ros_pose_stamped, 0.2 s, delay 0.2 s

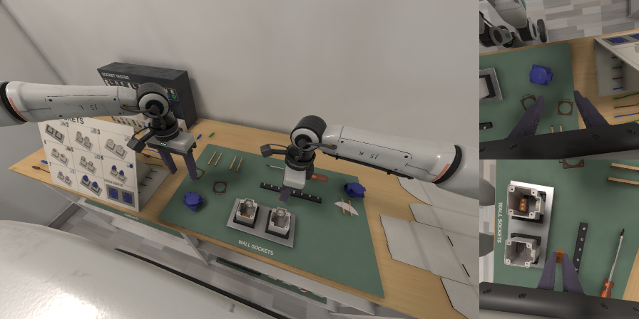R 453 -32 72, 0 0 -100, 100 1 0, 13. L 406 310 115, 0 0 -100, -1 100 0, 68. Base. Camera 146 24 546, 64 21 -74, 31 -95 0
right_pose: {position: {x: 0.4529, y: -0.0322, z: 0.0715}, orientation: {x: -0.704, y: -0.710, z: 0.002, w: 0.001}}
right_gripper: {position: 0.0132}
left_pose: {position: {x: 0.4057, y: 0.3099, z: 0.1153}, orientation: {x: 0.003, y: -1.000, z: 0.000, w: 0.001}}
left_gripper: {position: 0.0679}
base: {forward: 0.0000, left: 0.0000, turn_left: 0.000}

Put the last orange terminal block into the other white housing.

right_pose: {position: {x: 0.3810, y: -0.0321, z: 0.1259}, orientation: {x: -0.699, y: -0.704, z: 0.094, w: 0.089}}
right_gripper: {position: 0.0101}
left_pose: {position: {x: 0.4055, y: 0.3099, z: 0.1153}, orientation: {x: 0.003, y: -1.000, z: 0.000, w: 0.001}}
base: {forward: -0.0001, left: 0.0000, turn_left: 0.000}
